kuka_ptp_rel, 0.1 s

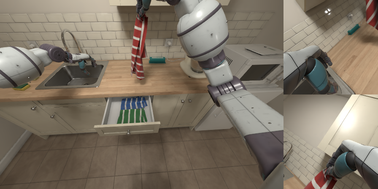R joints 91 27 -32 108 32 -71 30, 837 -57 1410, 66 25 -71, 67 25 70, 0, tips 21 47 154, 30 64 155, 6 62 155. L joints 105 58 -84 86 81 -38 5, 893 333 1062, 23 -10 -97, -88 41 -26, 64, tips 21 -15 153, 30 -100 155, 6 -100 154. Torso joints 482. Base. Head -5 45. Camera 196 -7 1448, 70 -6 -71, -9 -100 0

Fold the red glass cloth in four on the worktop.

R: GRIP(0.1)
L: GRIP(64.6)
